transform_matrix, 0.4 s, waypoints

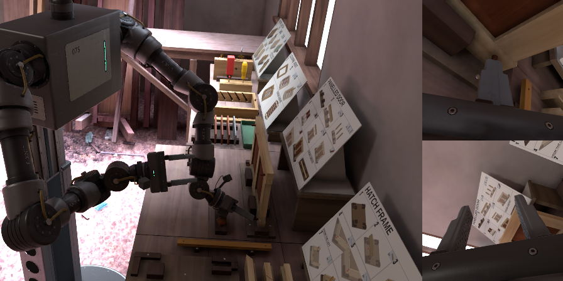R 498 -70 340, 87 48 11, 31 -36 -88, 56. L 637 163 44, 90 17 -41, 40 -70 59, 0. Base. Camera 878 -1045 1015, -28 83 -49, 93 36 7
right matrix: 0.381 0.305 0.873 0.498 -0.802 -0.360 0.476 -0.070 0.460 -0.882 0.107 0.340; gripper: 0.056
left matrix: 0.191 0.400 0.897 0.637 0.691 -0.703 0.167 0.163 0.697 0.588 -0.410 0.044; gripper: 0.000
base: 0.000 0.000 0.000

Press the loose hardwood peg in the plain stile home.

right matrix: 0.387 0.298 0.873 0.494 -0.802 -0.358 0.478 -0.070 0.455 -0.885 0.100 0.341
left matrix: 0.186 0.400 0.898 0.658 0.690 -0.704 0.170 0.169 0.700 0.587 -0.407 0.038
base: 0.001 0.000 0.001
